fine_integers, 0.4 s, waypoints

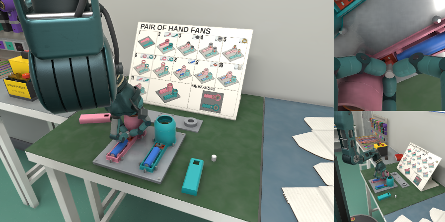R 255 188 25, 1 0 -100, -82 57 -1, 11, tips 0 -14 135, 12 7 132, -11 7 135. Base. Camera -22 -266 422, 59 62 -51, 72 -69 0
25536,18797,2500,-14474,27809,-44,1071,0,-1369,13457,1212,700,13229,-1150,664,13469,0,0,0

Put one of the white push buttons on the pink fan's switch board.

25507,18760,3530,-14479,27792,-51,2712,0,-2292,13510,2223,1285,13403,-2000,1172,13521,10,-1,-3
